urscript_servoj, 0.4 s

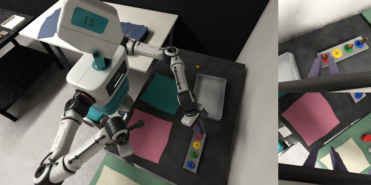R joints 118 66 -86 116 115 -111 11, 350 -299 167, 0 0 -100, 70 -71 0, 40. L joints 92 4 -85 67 67 -75 50, 641 -45 60, 49 -13 -86, -25 -97 0, 19. Torso joints 239. Base. Camera 546 -437 945, -30 47 -83, 90 43 -8
servoj([2.0667, 1.1531, -1.5080, 2.0314, 2.0001, -1.9312, 0.1839]) # right
rq_move(175) # right
servoj([1.6047, 0.0744, -1.4843, 1.1674, 1.1684, -1.3140, 0.8723]) # left
rq_move(216) # left
set_torso([0.239])
set_base([0.000, 0.000, 0.0000])

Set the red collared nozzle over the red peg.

servoj([1.5863, 0.0756, -1.4923, 1.1714, 1.1536, -1.2999, 0.8802]) # left
rq_move(228) # left
set_base([0.000, 0.000, 0.0002])
